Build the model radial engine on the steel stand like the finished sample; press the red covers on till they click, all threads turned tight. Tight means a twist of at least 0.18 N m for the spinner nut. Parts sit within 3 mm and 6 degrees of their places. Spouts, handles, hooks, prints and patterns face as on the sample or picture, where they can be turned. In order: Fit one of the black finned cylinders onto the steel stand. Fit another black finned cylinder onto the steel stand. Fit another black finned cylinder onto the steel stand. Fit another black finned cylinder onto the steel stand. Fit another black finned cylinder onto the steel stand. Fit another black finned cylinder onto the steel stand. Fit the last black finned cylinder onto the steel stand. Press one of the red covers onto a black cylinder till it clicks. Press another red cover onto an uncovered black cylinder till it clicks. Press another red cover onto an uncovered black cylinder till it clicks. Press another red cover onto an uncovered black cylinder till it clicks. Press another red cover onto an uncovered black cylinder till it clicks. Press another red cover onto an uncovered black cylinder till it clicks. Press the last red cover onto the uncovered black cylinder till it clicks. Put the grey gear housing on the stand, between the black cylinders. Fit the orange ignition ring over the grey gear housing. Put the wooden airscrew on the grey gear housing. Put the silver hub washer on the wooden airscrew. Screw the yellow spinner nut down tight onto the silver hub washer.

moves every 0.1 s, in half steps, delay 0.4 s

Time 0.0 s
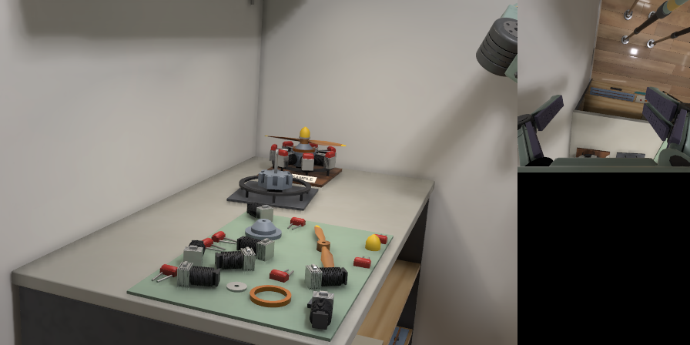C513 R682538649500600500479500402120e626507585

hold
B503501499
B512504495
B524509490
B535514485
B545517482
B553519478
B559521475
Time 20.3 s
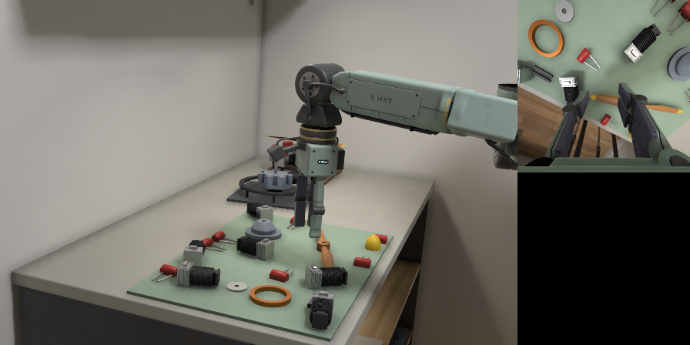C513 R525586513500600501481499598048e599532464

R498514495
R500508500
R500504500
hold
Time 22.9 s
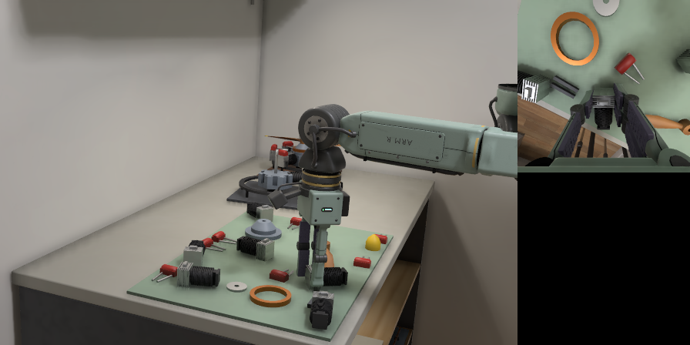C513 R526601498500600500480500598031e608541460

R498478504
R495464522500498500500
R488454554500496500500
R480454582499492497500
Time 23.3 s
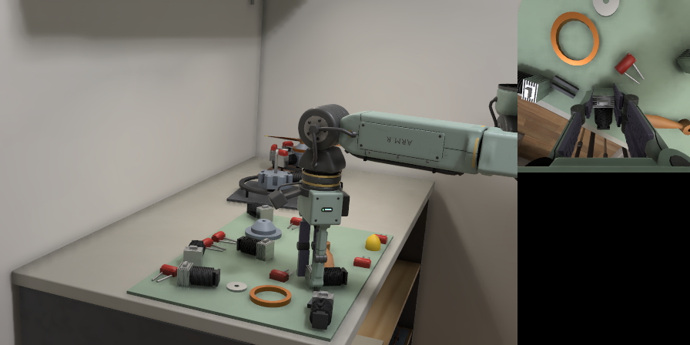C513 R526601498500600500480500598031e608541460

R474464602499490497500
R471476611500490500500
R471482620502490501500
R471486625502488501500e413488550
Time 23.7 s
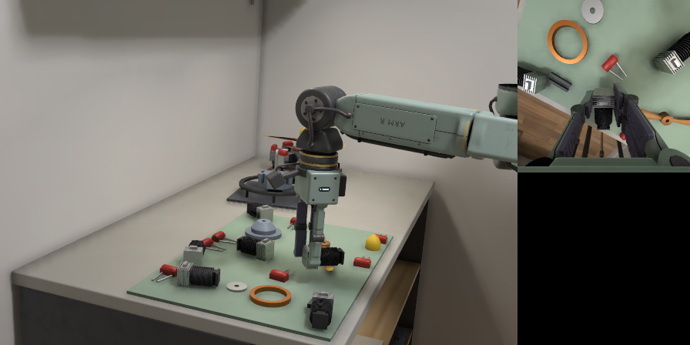C513 R524593506500600500478500598031e605538461

R469488624502488501500e410490559
R470488627502488501500
R470488627500488500500
R471488625500488500500
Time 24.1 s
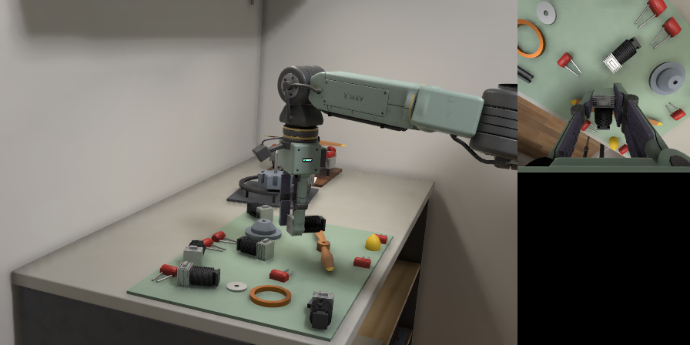C513 R518588530500600499471501596031e587531469

R468486626502488501500
R469486624501488503500
R470486627501488503500
R470486627502488501500
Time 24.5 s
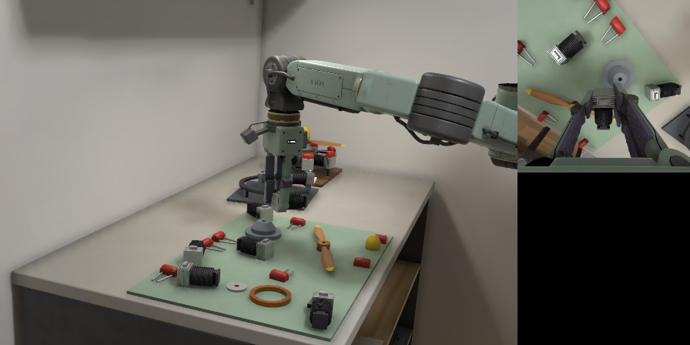C513 R511585557501600499462501592031e568528484

R470488622502488501500
R469490621499488502500
R471492616499490502500
R475498604502492501500
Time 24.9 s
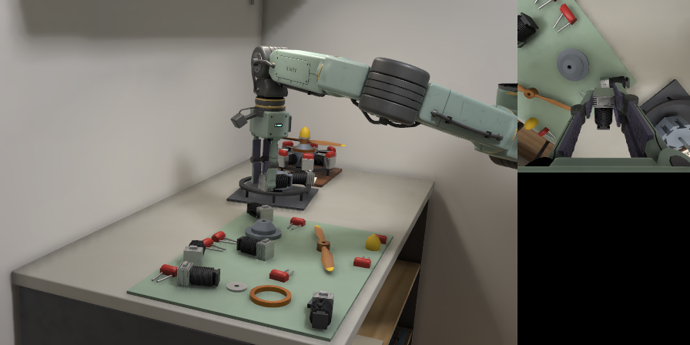C513 R505582584500600499454501589031e553525505

R477502592502492501500
R479510570501492503500
R486518553501494503500
R491524531
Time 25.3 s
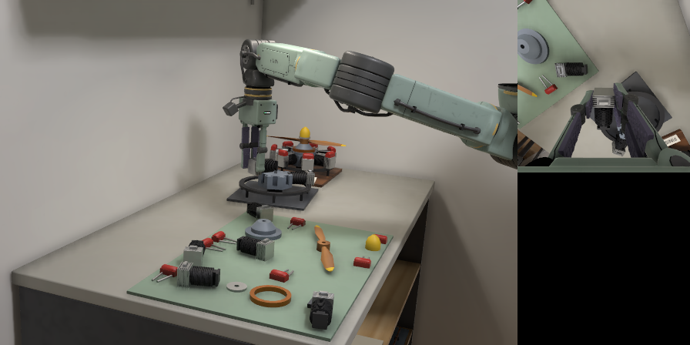C513 R499580610501600499446501584031e544524529

R494522511
R497518501
R498514499
R500510500
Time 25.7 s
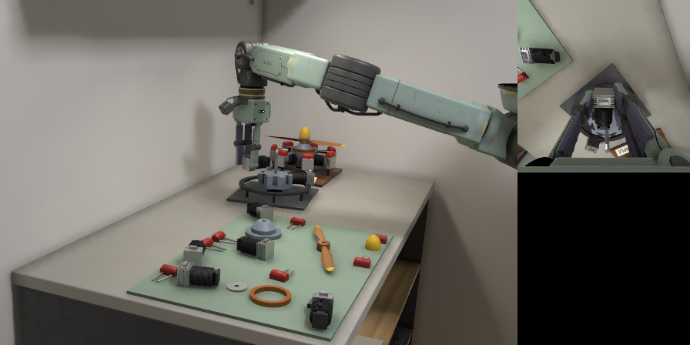C513 R495583624500600499442501582031e541527547

hold
hold
hold
R501504498500498500500
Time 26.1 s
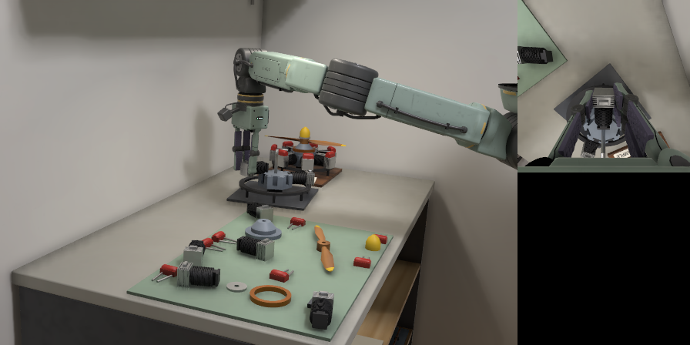C513 R495586625500600500442500582031e541529548

R503510499
R503512499
R500512500
R500518500
R500526500500500500500
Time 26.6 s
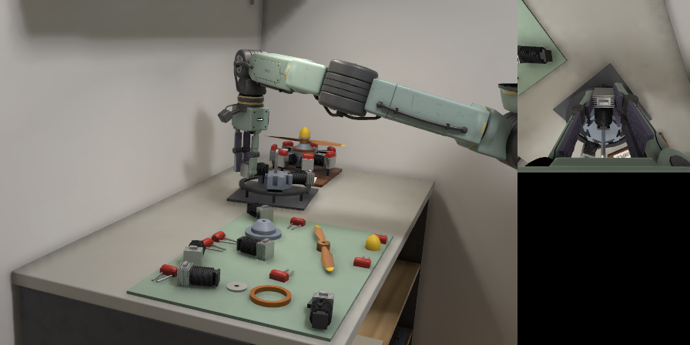C513 R495587625500600500442500581031e541529548

R500522500
R501516498
R500510500
R500506500
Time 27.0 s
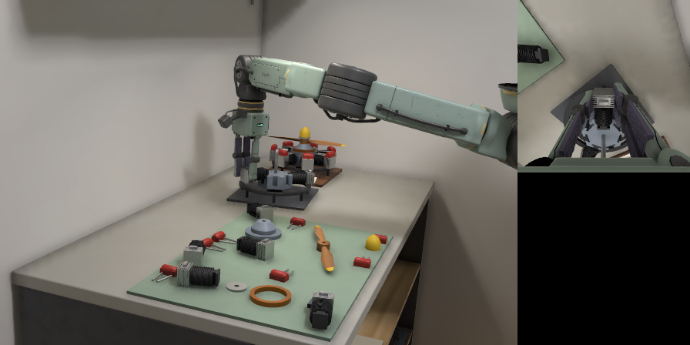C513 R495591625500600500442500581031e541531547

hold
hold
R500502500500500500517
hold
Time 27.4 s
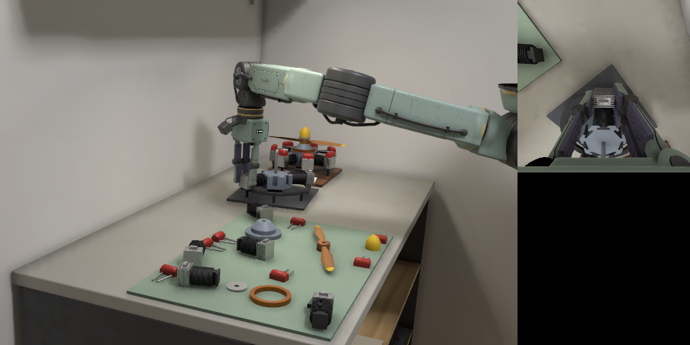C513 R495594625500600500441500581031e540532547

hold
hold
hold
hold
R500492500
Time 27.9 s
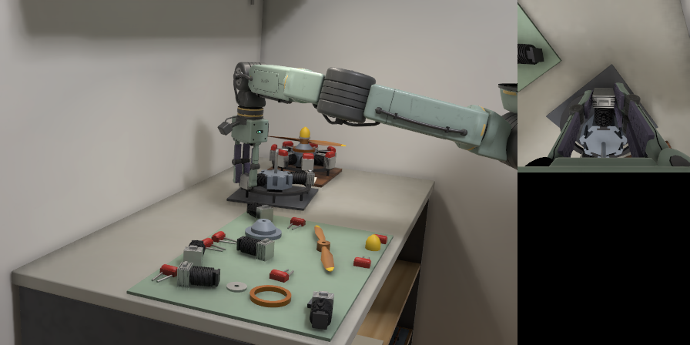C513 R495594625500600500442500581037e540532547

R500476500
R501456494500502500500
R503436486500504500500
R503436459500514500500e507476465
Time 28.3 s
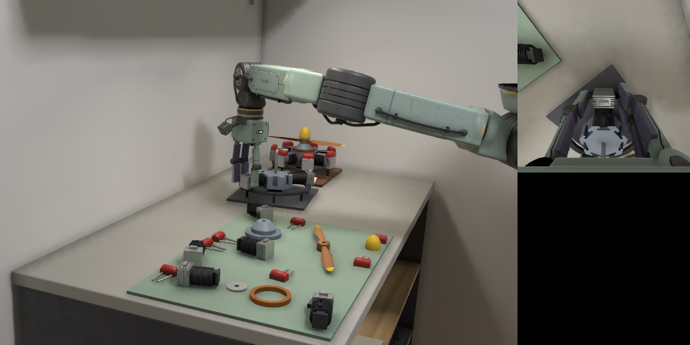C513 R495594625500600500442500581048e540532547

R507454425500526500500
R510478395500536500500
R512494382501542498500
R513506376499544497500
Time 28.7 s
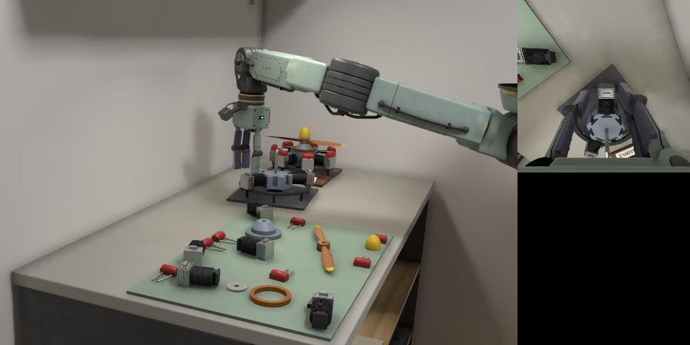C513 R495583623500600500444500583048e541528546

R514512370498546499500
R513514371498546499500
R514514370499546497500
R513514371499546497500
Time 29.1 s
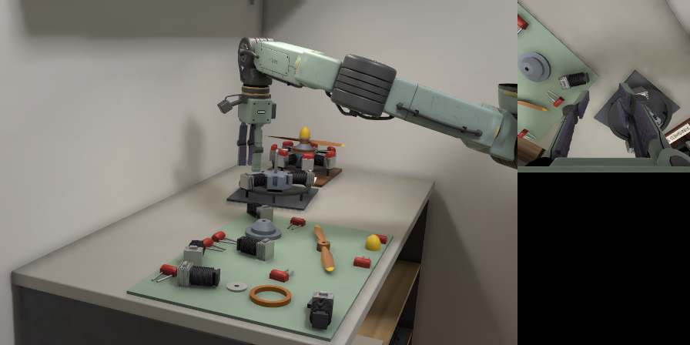C513 R498579600500600501468499595048e544526526

R513516371498544499500
R514516370500544500500
R515514372500546500500e564528421
R512516378498544499500
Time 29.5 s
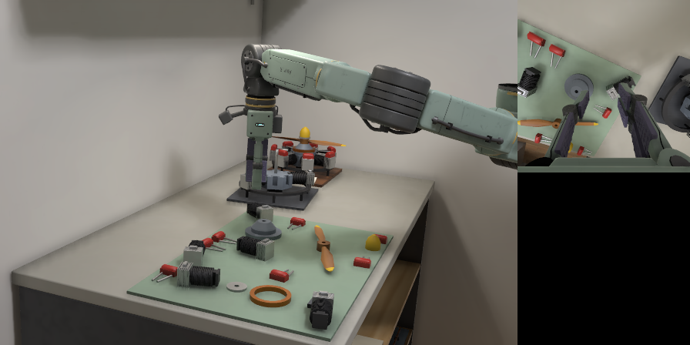C513 R501582573500600500502500600048e553528503

R511516388498540499500
R509516412498532499500
R505514442498520499500
R503514468498512499500
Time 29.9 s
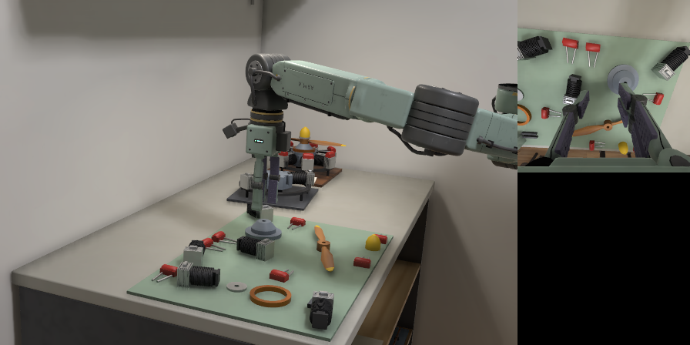C513 R504585545499600500535500594048e567533484

R500514487
R500512496
R500508500
hold
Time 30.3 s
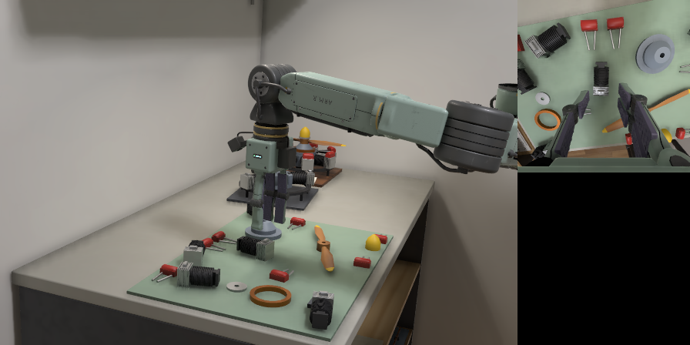C513 R505588528500600500553500585048e577537475

hold
hold
R502512501
R502524501
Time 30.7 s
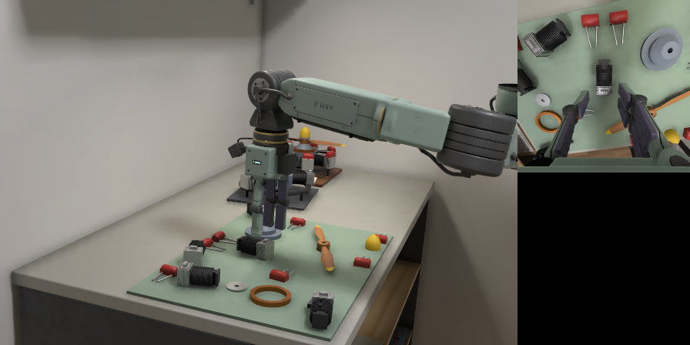C513 R506590527500600499554500584048e578538474

R502536501
R502540501502500501500
R501536498
R500526500
R500514500
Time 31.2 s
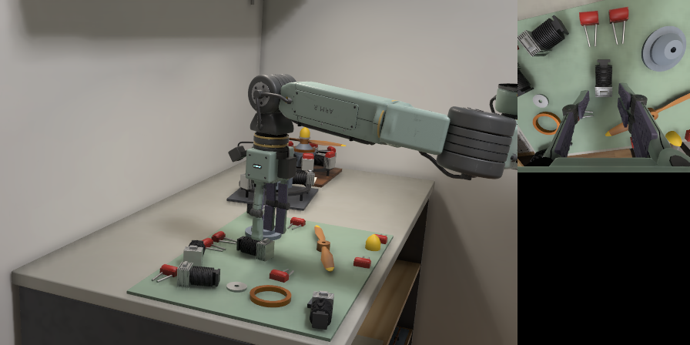C513 R506593527500600499554501584048e578539474

R500506500
hold
hold
hold
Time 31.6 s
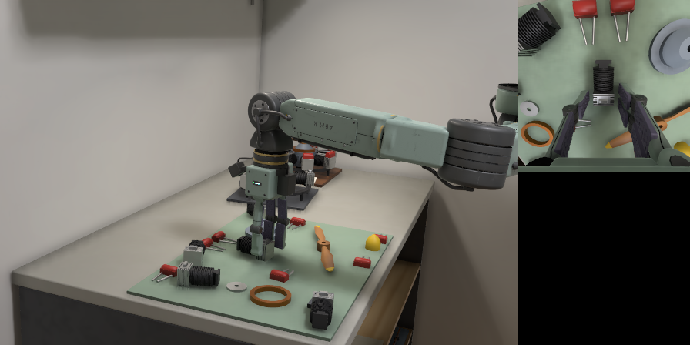C513 R506600527500600500554500584048e578543473

R500500500500498500471
hold
hold
hold
hold
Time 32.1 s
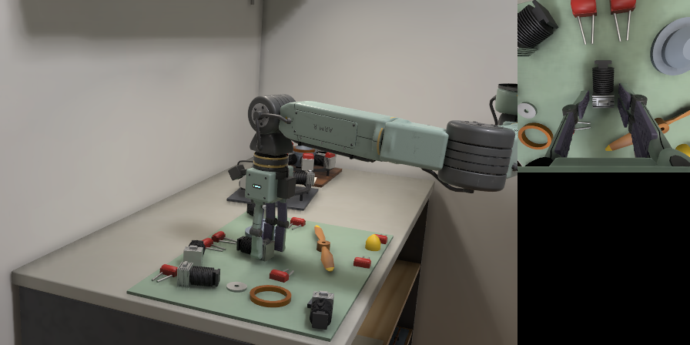C513 R506601527500600500554500584048e578543473

hold
hold
hold
R500492500
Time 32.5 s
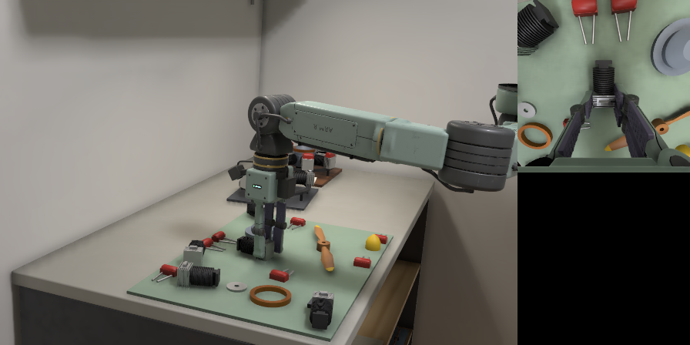C513 R506601527500600500553500585032e578543473

R500480500
R501468512500496500500
R505462534500488500500
R509460561500480500500
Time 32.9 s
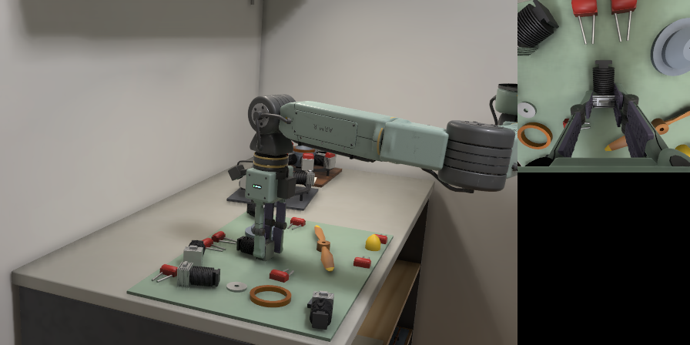C513 R506601527500600500553500585031e578543473

R512462585500470500500
R515464605501462498500
R514468611501460498500
R515470614500460500500e447476558
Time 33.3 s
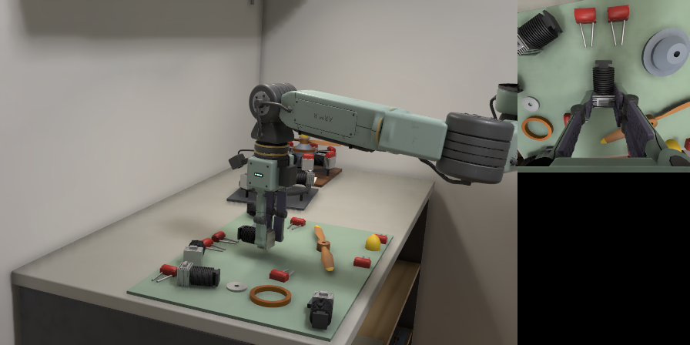C513 R506595531500600500550500587031e577540474

R519468620500458500500
R518468622500456500500
R516468621502456501500
R515470618502456501500
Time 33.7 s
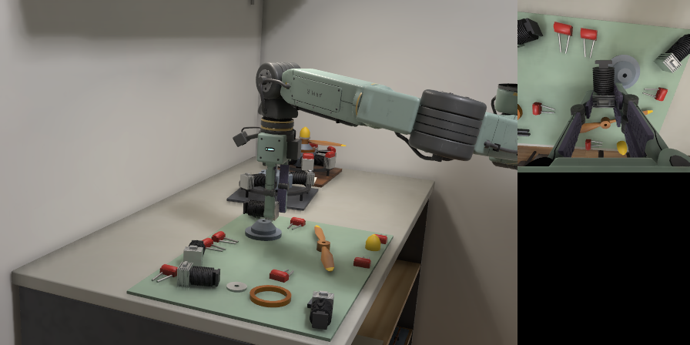C513 R509587551500600500526500597031e568533483

R518470617503456499500
R517470619501456498500
R515470618500456500500
R516468621502456501500
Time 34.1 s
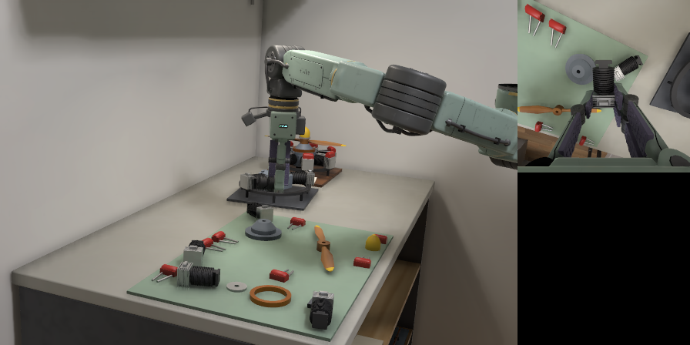C513 R513581577500600499494501600031e556526499

R517468619502456501500
R517470619501456503500e487482608
R516470621499456502500e485508612
R517476619500458500500e490514614
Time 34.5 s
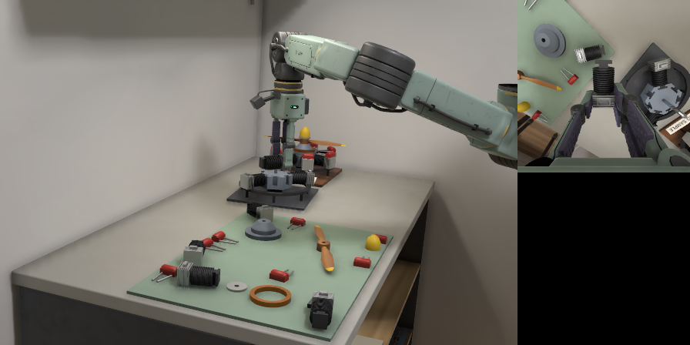C513 R516574603501600499462501593031e549519520

R517484619502458501500e503504616
R515500605501462503500e511502600
R514520591502466501500
R509538565502474501500
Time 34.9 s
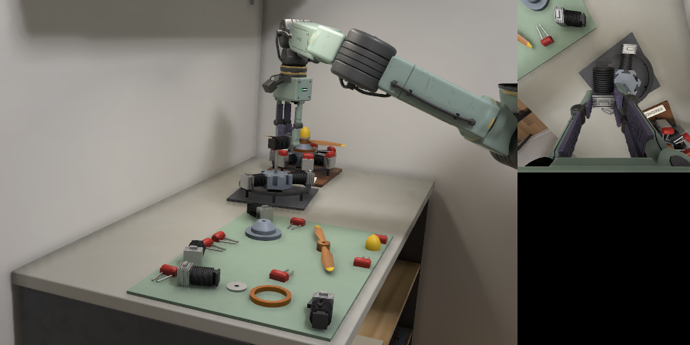C513 R520567629500600499435501576031e545516543

R502546535502486501500
R500544513
R498538504
R500534500500500500500
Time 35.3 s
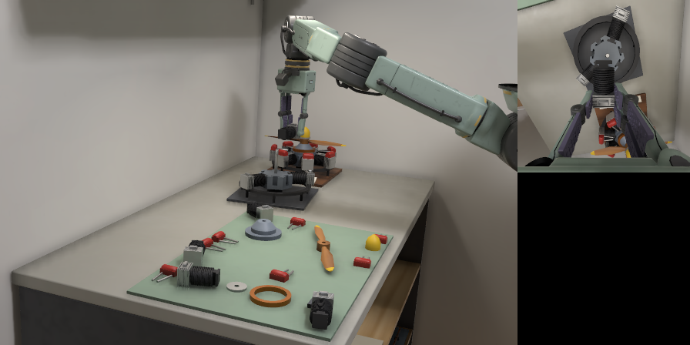C513 R523567652500600499416501554031e546518566

R501530498
R501526498
R498524499
R498522499
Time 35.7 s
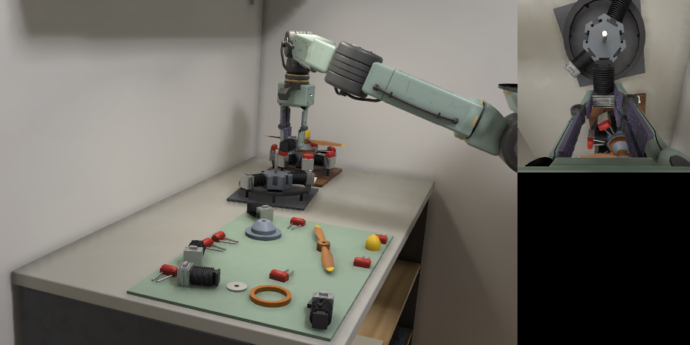C513 R524576657500600500413500549031e546522570

R500520500
R500516500
R500512500
R500508500
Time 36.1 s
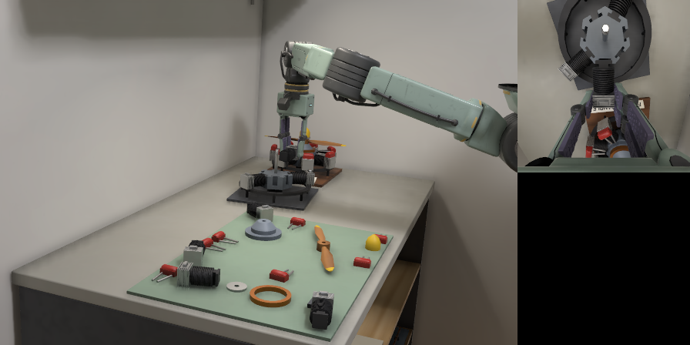C513 R524582657500600500413500548031e545525569

hold
hold
hold
R500504500
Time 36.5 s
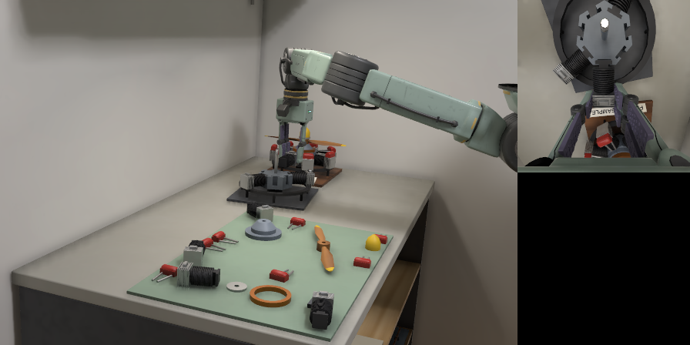C513 R524586657500600500413500549031e544527569

R499508502499500502500
R497510501
R500510500
R500512500
R500514500
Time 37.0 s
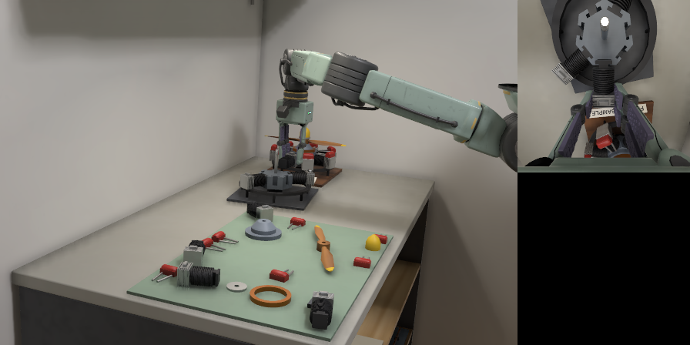C513 R524587657500600500413500549031e544527569

R500518500
R500520500
R500518500
R500516500
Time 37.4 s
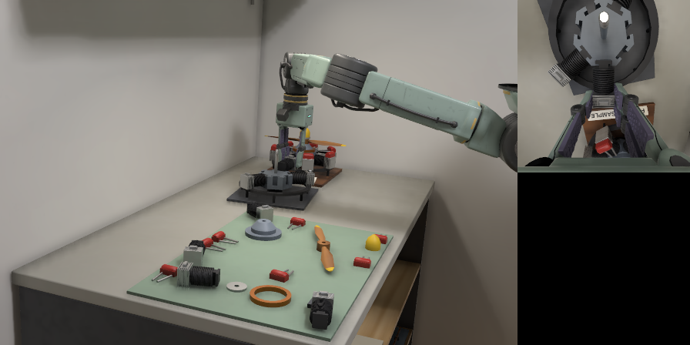C513 R523589657499600500413500549031e544528570

R500510500
hold
R500502500
hold
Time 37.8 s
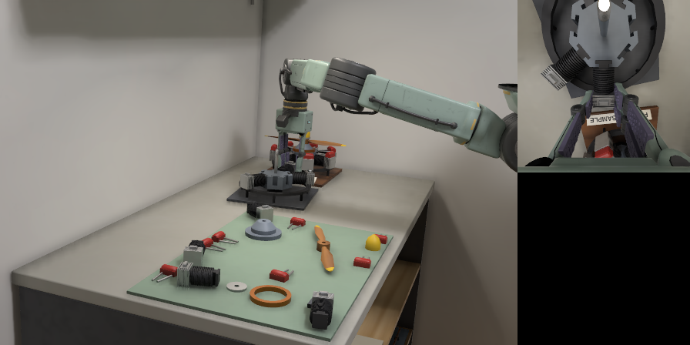C513 R523593657499600500413500549031e544530569

hold
R500502500498500499517
hold
hold
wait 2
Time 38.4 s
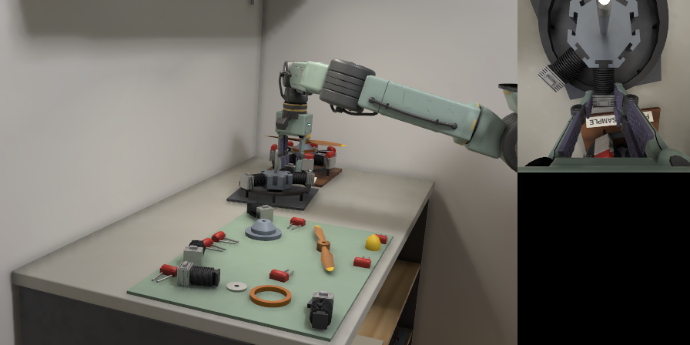C513 R523594657499600500413500549031e543530569

hold
R500490500
R500476500
R499450497
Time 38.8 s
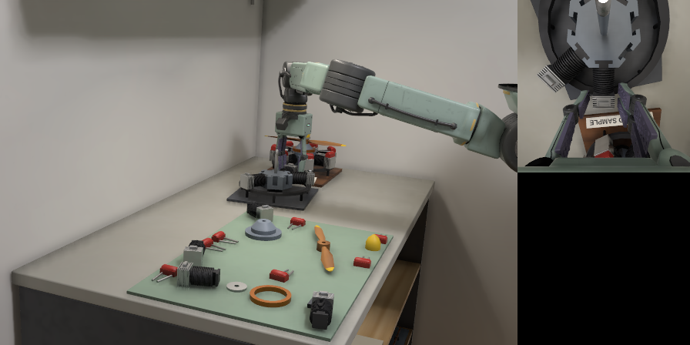C513 R523594657500600499413500549048e544530570

R499426493500504500500
R495408479502516501500
R491410461500532500500
R483428433500552500500
